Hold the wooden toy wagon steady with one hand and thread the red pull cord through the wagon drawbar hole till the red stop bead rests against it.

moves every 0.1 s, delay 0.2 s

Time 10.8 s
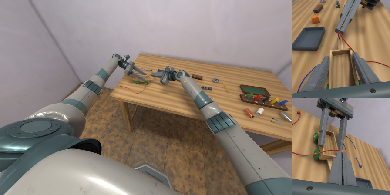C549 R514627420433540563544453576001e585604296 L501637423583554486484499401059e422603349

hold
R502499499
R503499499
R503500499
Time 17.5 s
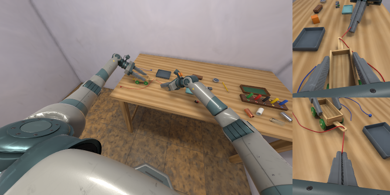C549 R536644404448564557574499568001e601606288 L501637423583554486484499401059e422603350

R548498448
R548497449498499499500
R548497449498499499500
R548497449498499499500
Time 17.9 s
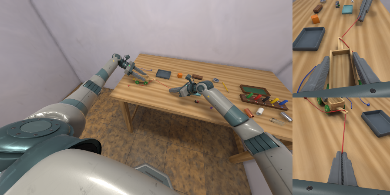C549 R551643388449565556573499568001e618609274 L501637423583554486484499401059e422603350

R548497449498499499500
R548498449498499499500
R548498449498499499500
R548498449
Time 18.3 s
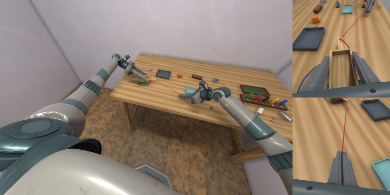C549 R566642372449567555573500568001e632608259 L501637423583554486484499401059e422603350

R548499449498499499500
R544499453
R537498462499499499500
R526499472499499499500
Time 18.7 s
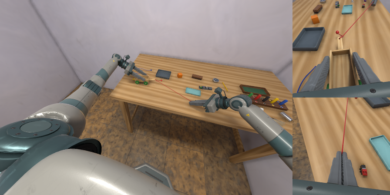C549 R582642356450568553573500568001e643606243 L500637423583554486484499401059e422603350

R514499483
R506499492
hold
hold
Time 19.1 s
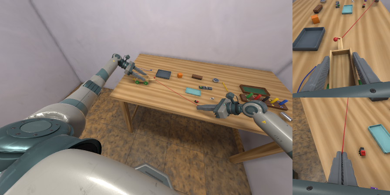C549 R590642348450569552572500569001e648603232 L500637423583554487485499401059e422603350

hold
hold
hold
R501499498
